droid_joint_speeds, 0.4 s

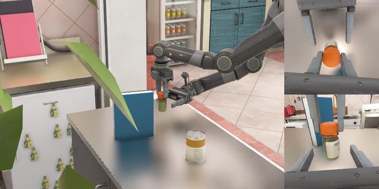R joints 26 -11 46 95 -39 67, 636 73 940, 61 78 -10, 79 -62 0, 82. L joints 53 -4 48 4 -99 -123, 652 96 990, -2 -2 -100, -67 74 0, 38. Torso joints 878. Camera 446 2073 1728, 14 -93 -35, -99 -15 -1

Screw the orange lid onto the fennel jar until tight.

[-0.21, 0.14, 0.40, -0.25, -0.34, 0.34, 0.26, -0.33, 0.08, 0.57, 0.06, -0.07, 0.13, 0.74, 0.000]
